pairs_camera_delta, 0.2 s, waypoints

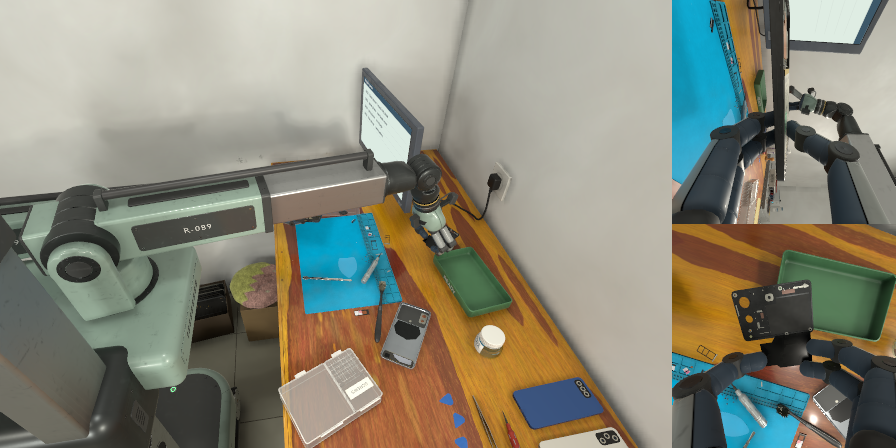R 245 49 977, 26 64 72, 50 55 -67, 35, tips 0 -25 129, 12 30 131, -12 23 129. L -81 -37 1048, 98 13 -14, 0 -75 -66, 1, tips 0 9 144, 12 -10 146, -12 -9 146. Camera 796, 0 -75 -67

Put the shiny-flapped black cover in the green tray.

R: position x=+50 y=+36 z=-2 rotation rx=+1.7 ry=+7.4 rz=+3.4 grip=-15 thumb thumb_x=+0 thumb_y=+3 thumb_z=-2 index index_x=+0 index_y=-7 index_z=-2 middle middle_x=+0 middle_y=+0 middle_z=+0 | L: position x=+0 y=+0 z=+0 grip=-1 thumb thumb_x=+0 thumb_y=-31 thumb_z=-21 index index_x=+0 index_y=+32 index_z=-21 middle middle_x=+0 middle_y=+29 middle_z=-17
